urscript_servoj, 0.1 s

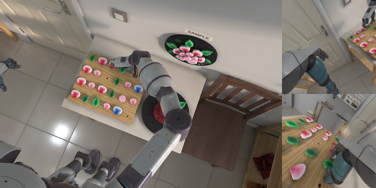R joints 80 25 -99 70 115 -47 -65, 701 15 35, -1 0 -100, -5 100 0, 25, tips 24 26 134, 25 90 135, 8 54 93. L joints 48 114 -72 133 47 -26 53, 379 521 235, 1 0 -100, -100 0 -1, 119, tips 22 14 152, 30 -130 154, 6 -130 154. Torso joints 561. Base. Camera 288 -267 1412, 21 8 -97, 36 -93 0
servoj([1.3919, 0.4380, -1.7258, 1.2237, 2.0058, -0.8148, -1.1283]) # right
rq_move(201) # right
set_thumb([0.024, 0.026, 0.134]) # right
set_index([0.025, 0.090, 0.135]) # right
set_middle([0.008, 0.054, 0.093]) # right
servoj([0.8463, 1.9842, -1.2569, 2.3277, 0.8283, -0.4575, 0.9249]) # left
rq_move(0) # left
set_thumb([0.022, 0.014, 0.152]) # left
set_index([0.030, -0.130, 0.154]) # left
set_middle([0.006, -0.130, 0.154]) # left
set_torso([0.561])
set_base([0.000, 0.000, 0.0000])

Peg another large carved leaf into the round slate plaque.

servoj([1.3774, 0.4290, -1.7180, 1.2030, 2.0063, -0.8209, -1.1512]) # right
servoj([0.8471, 1.9852, -1.2574, 2.3285, 0.8276, -0.4566, 0.9255]) # left
set_base([0.000, 0.000, -0.0001])
